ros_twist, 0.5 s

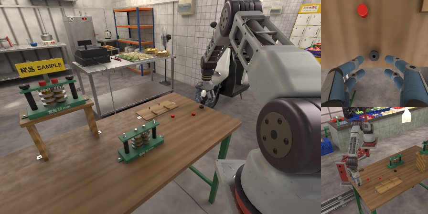R 270 -701 43, -1 0 -100, 67 -74 0, 48, tips 19 -32 147, 18 32 147, -18 32 147, -18 -32 147. Base. Camera 501 223 516, 5 -87 -49, -100 -5 -2

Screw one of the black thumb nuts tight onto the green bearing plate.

twist: {linear: {x: -0.003, y: 0.004, z: -0.017}, angular: {x: 0.00, y: 0.00, z: -0.31}}
gripper: {position: 0.043}
thumb: {thumb_x: 0.000, thumb_y: 0.005, thumb_z: 0.000}
index: {index_x: 0.000, index_y: -0.005, index_z: 0.000}
middle: {middle_x: 0.000, middle_y: -0.005, middle_z: 0.000}
ring: {ring_x: 0.000, ring_y: 0.005, ring_z: 0.000}
cmd_vel: {linear: {x: 0.000, y: 0.000}, angular: {z: 0.000}}
